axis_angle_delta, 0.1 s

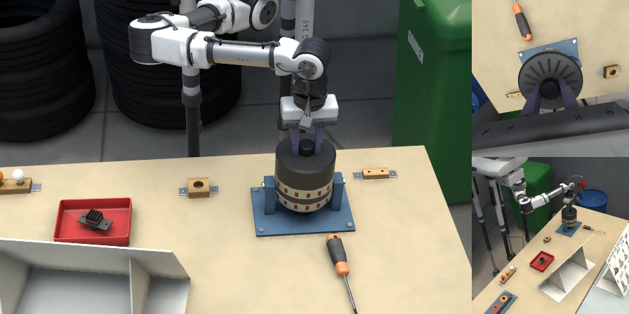R 678 77 191, 1 1 -100, 0 -100 -1, 35. Base. Camera 1876 -158 1261, -74 5 -67, 8 100 0

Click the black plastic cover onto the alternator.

gripper: 6.0
base: 0.0 0.0 0.0
